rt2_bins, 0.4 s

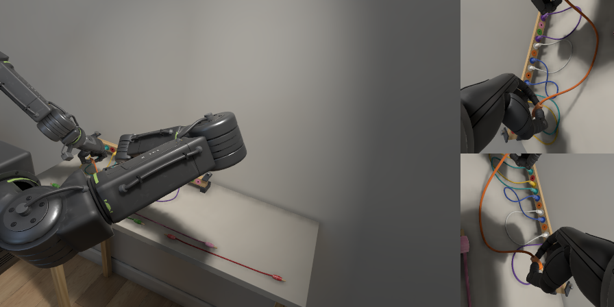R 492 -108 74, 17 -27 -95, 83 55 0, 2, tips 15 28 90, 15 47 91, 6 38 54, -8 35 49, -18 34 44. L 488 101 73, 16 29 -94, -85 53 1, 2, tips 14 -28 90, 15 -47 91, 6 -37 54, -8 -35 49, -18 -34 44. Base. Camera -144 -527 647, 84 23 -50, 35 -92 16

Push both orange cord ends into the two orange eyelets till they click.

0 158 163 126 138 137 210 255 128 129 127 129 126 127 128 128 127 128 128 127 128 128 128 154 122 130 121 136 45 255 129 126 127 129 130 127 128 128 127 128 127 127 128 128 127 128 128 128
